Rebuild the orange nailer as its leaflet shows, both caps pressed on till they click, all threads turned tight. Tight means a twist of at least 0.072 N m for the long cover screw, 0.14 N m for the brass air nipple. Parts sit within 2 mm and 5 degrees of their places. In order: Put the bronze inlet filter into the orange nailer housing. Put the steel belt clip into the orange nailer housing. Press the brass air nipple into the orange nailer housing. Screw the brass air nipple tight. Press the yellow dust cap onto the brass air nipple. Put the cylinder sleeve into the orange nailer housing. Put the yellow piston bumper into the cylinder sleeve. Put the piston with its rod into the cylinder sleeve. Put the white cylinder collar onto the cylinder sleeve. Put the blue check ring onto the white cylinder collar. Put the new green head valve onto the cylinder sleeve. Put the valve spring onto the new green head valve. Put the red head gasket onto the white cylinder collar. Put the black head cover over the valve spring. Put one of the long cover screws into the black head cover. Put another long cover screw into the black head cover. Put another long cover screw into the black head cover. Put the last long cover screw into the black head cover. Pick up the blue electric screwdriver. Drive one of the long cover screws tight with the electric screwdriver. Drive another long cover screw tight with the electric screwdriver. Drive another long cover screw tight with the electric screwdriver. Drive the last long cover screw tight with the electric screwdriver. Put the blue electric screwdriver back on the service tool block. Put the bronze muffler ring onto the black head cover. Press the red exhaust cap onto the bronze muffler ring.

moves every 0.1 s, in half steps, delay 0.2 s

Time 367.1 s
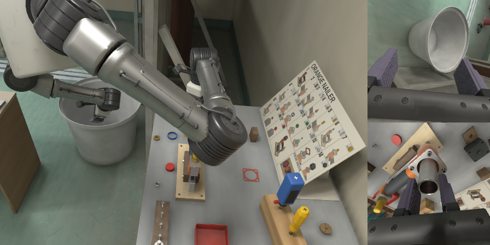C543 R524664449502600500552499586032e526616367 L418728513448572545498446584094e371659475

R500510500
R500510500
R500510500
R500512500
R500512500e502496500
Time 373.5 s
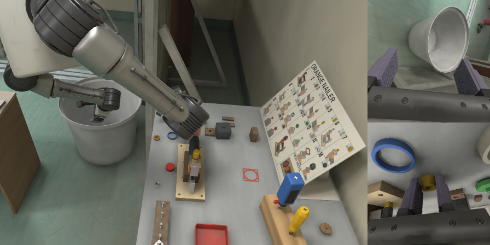C543 R521720474536593489529500596024e512638407 L418728513448572545498446584094e371658475

R498478500
R498454502
R496442502e525478489
R490440503e523478493
R479430506e519480494
R469420510e518480498
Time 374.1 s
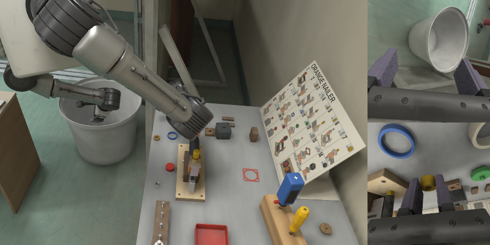C543 R520712474536593490529499596024e515635405 L418728513448572545498446584094e371658475

R467414510e518480502
R467414510e515482508
R465416510e514482513
R467420512
R473434509
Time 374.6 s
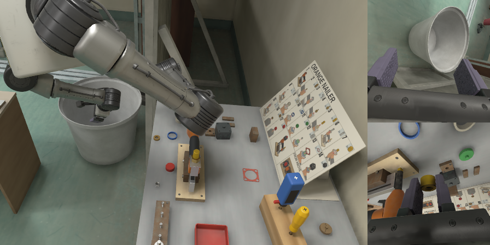C543 R513690476536593490529499596024e520630405 L418728513448572545497446584094e371658475

R483454506
R490478503
hold
hold
R500500500
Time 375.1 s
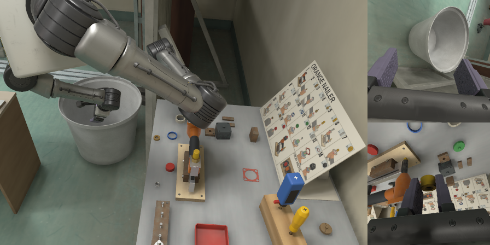C543 R507675478536593489529500596024e522627408 L418728513448572545498446584094e371658475

hold
R500492500e502490502 L500494500e500492500
R500482500e502478502 L500482500e500480500
R500468500e500466500 L500468500e500468500
R500458500e500460500 L500456500e498460500
R500448500e502456500 L500448500e496456498
